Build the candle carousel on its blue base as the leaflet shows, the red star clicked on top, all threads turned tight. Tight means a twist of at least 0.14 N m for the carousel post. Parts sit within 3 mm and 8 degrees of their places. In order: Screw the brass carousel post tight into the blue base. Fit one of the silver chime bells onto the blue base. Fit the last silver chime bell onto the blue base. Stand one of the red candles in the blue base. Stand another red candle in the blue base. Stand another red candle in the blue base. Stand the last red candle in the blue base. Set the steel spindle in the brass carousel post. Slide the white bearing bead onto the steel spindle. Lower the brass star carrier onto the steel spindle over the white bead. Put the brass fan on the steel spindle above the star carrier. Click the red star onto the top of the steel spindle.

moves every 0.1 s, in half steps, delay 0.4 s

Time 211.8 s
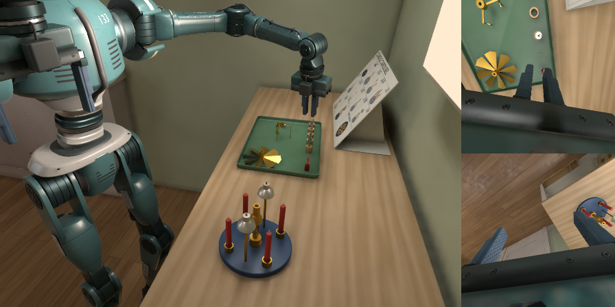C531 R433551355499600499556501583110e366511326 L562605481509599511579500439017e504542526

hold
hold
hold
L498522499
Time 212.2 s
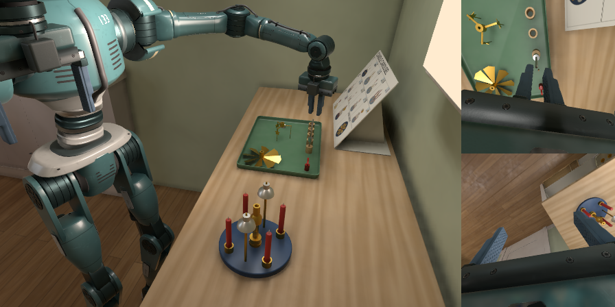C531 R433551355499600499556501583110e366511326 L568610490507599510581500441017e504542527

L497542500498500499500
L497544500
L499534502
L500518500
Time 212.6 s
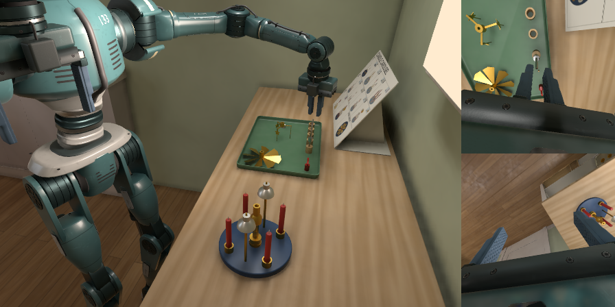C531 R433551355499600499556501583110e366511326 L568612490507599510581500441017e503543527

L500506500
hold
L500500500500500500483
hold
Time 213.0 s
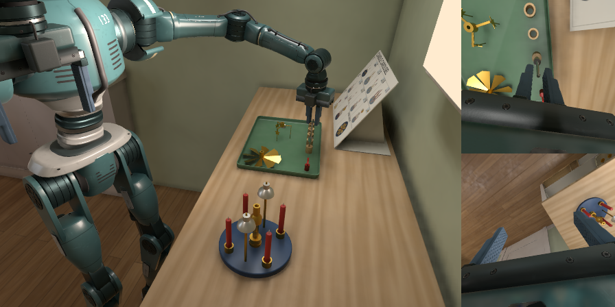C531 R433551355499600499556501583110e366511326 L568620490507599509581500441017e504546526

hold
hold
hold
hold
L500472500
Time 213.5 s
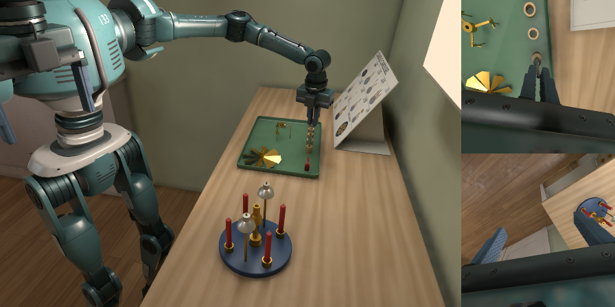C531 R433551355499600499556501583110e366511326 L568620490507599509581499441005e504546526

L498444496
L491426481
L481424461
L469440438
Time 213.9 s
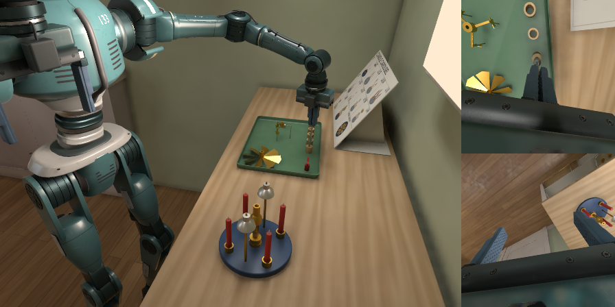C531 R433551355499600499556501583110e366511326 L568619490507599510581500441003e504546526

L459462420e513482479
L455472413
L455474410
L456474411
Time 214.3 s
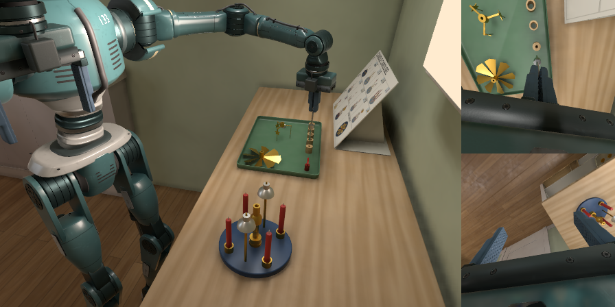C531 R433551355499600499556501583110e366511326 L565603484508599509581499441003e503542527

L456472411
L455474413e514486451
L453474411e514484443
L455474413e512486439
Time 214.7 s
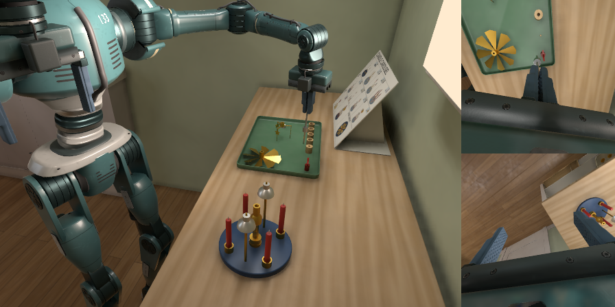C531 R433551355499600499556501583110e366511326 L555597465508599510581499441003e506539521

L456474411
L456474411
L455472413
L455472413
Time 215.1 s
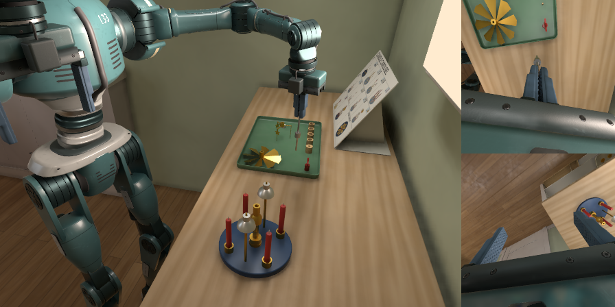C531 R433551355499600499556501583110e366511326 L545591445508599510581500441003e509536510

L455472413e495484422
L456472411e489480420
L455474413e484482417
L455474413e479486417
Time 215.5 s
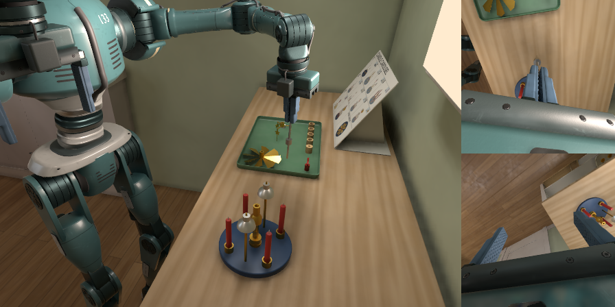C531 R433551355499600499556501583110e366511326 L533584423507599510581500441003e511533490

L455474413e473486416
L455474413e465488415
L457480414e459492413
L465510432e466502438
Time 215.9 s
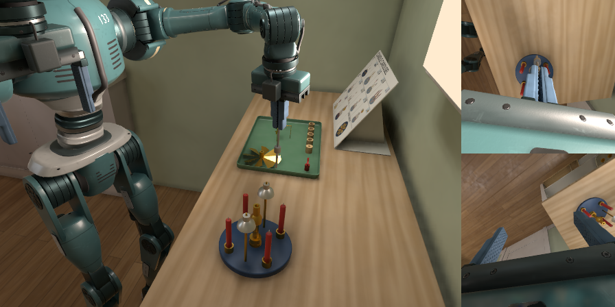C531 R433551355499600499556501583110e366511326 L525579406507599510581500441003e509530476

L477538453
L489548477499500502500
L498540493
L502522501
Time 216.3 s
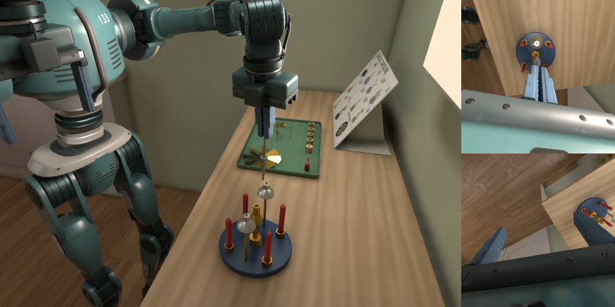C531 R433551355499600499556501583110e366511326 L515574387507599510581500441003e501528457

hold
L500500500
hold
L500502500
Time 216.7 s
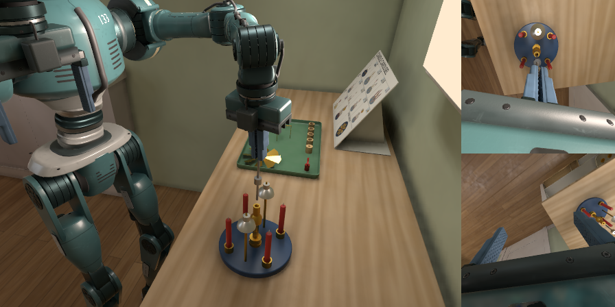C531 R434551355499600499556501583110e366511326 L513584382507599510581500441003e498532451

L498510499501500498500
L497516498
L497518498
L500520500
L502526501
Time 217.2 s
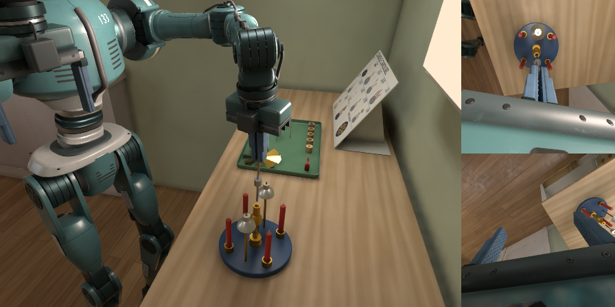C531 R433551355499600499556501583110e366511326 L513584382507599510581500441003e498533452

L502530501
L500526500
L500518500
L500510500
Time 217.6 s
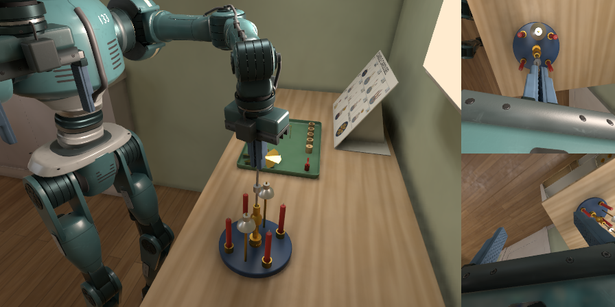C531 R433551355499600499556501583110e366511326 L513589382507599510581500441003e498535451

hold
hold
L501500498
hold
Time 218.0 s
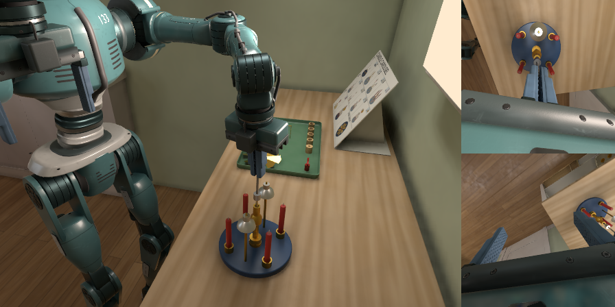C531 R433551355499600499556501583110e366511326 L513593382507599510581500441003e498538451

L500500500
hold
L500500500500500500510
hold
hold
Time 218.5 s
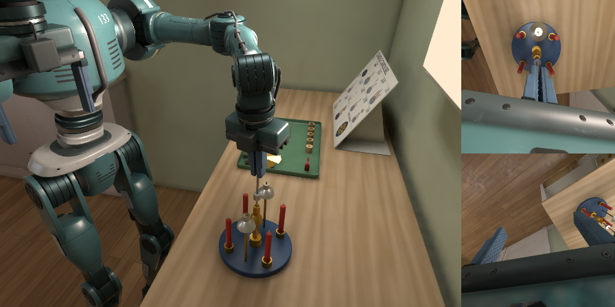C531 R433551355499600499556501583110e366511326 L513593382507599510581500441003e498538451

hold
hold
hold
hold
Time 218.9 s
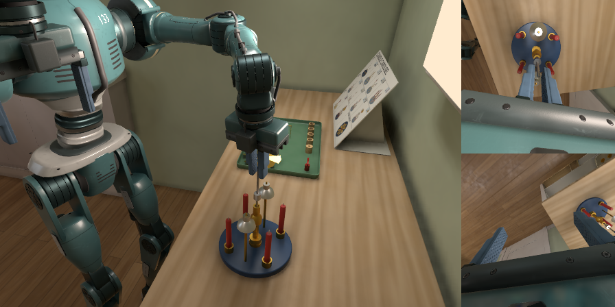C531 R433551355499600499556501583110e366511326 L513593382507599510581500441013e498538451

hold
hold
L500474503
L502452511500498500519
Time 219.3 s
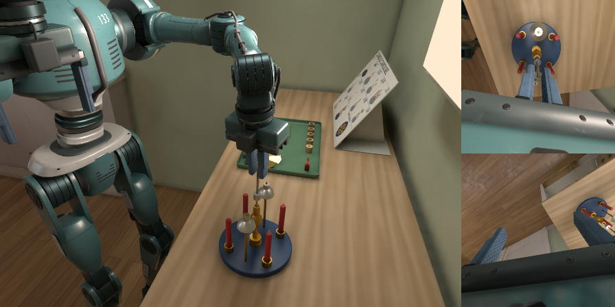C531 R433551355499600499556501583110e366511326 L513593382507599510581500441013e498538451

L511462543503490500500
L519486576504480501500
L525508595504476501500e540498584
L524524599504476501500
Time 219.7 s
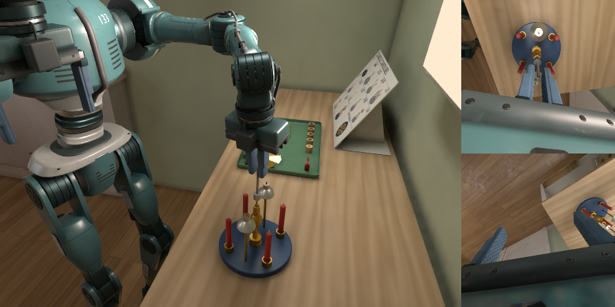C531 R434551355499600499556501583110e366511326 L513591382507599510581500441013e498537451

L524528597504474501500
L524530599506474502500
L524528599506476502500
L524528599506476499500
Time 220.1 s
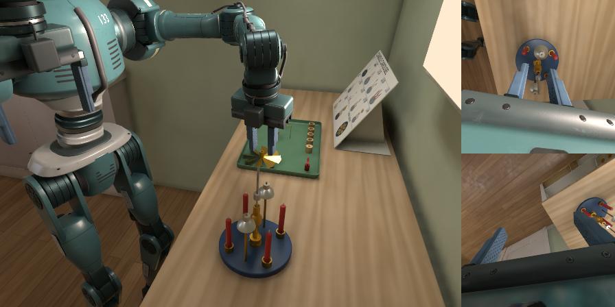C531 R434551355499600499556501583110e366511326 L517588399506599514589501454032e507535469

L524530599506474499500e505506585
L524528597504474501500
L524526597506476502500
L524528599506476502500
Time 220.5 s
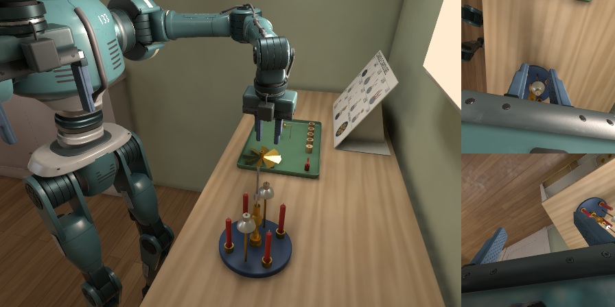C531 R433551355499600500556501583110e366511326 L521593419502598517595503469032e510538484

L524528597504476501500
L524528599506474499500
L522528598506474499500
L525528598504476501500e480502562
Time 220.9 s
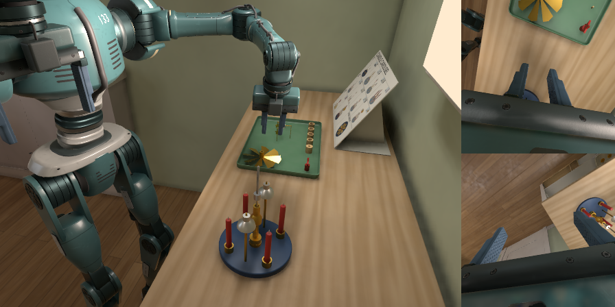C531 R433551355499600499556501583110e366511326 L527600441499598521599504489032e511540502

L525528598504476501500e478500558
L522528598504476501500e478506551
L522530598506474502500e475502551
L524528599506474499500
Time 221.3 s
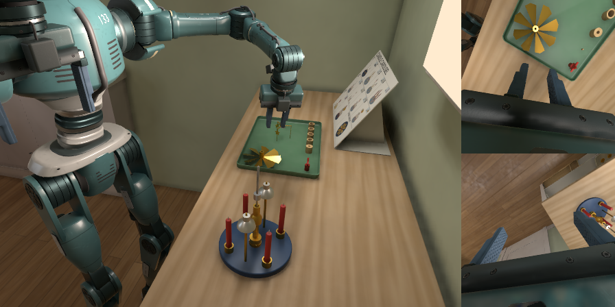C531 R433551355499600499556501583110e366511326 L532606462494597524600504508032e507543518

L524526597506476499500
L522528598504476501500
L524528597504476501500
L524528597506476499500
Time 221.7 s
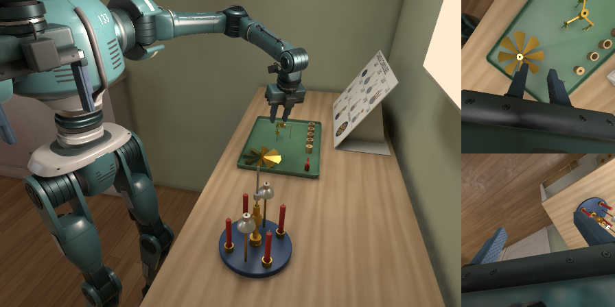C531 R433551355499600499556501583110e366511326 L537613484488596526596504527032e502543530

L523528594506476499500
L522528598506474499500
L524528597507470500500
L521532590507470500500e505510489
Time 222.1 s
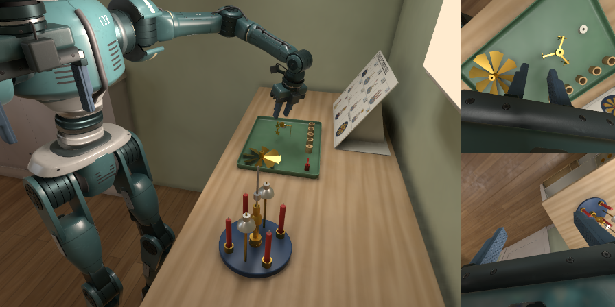C531 R433551355499600499556501583110e366511327 L542619506483595526589503545032e497544538

L518548567503482500500e513514479
L513560544
L506556522
L502544507
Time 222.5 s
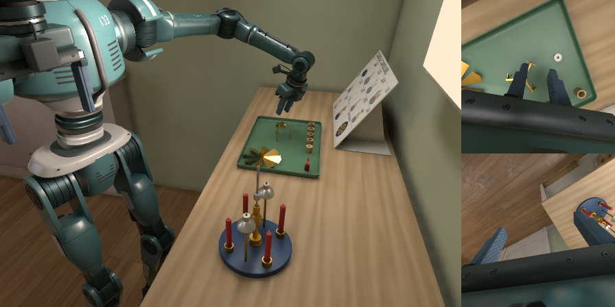C531 R433551355499600499556501583110e366511327 L548625528477594526577501563032e495547540

L500524500
hold
hold
L504514501
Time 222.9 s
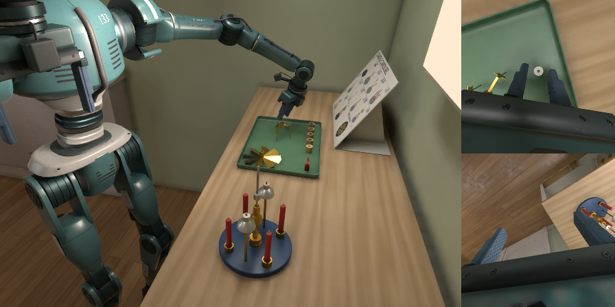C531 R433551355499600499556501583110e366511326 L550637539475593526572501569032e498551535

L508530503
L504532501
L503524500
L500512500
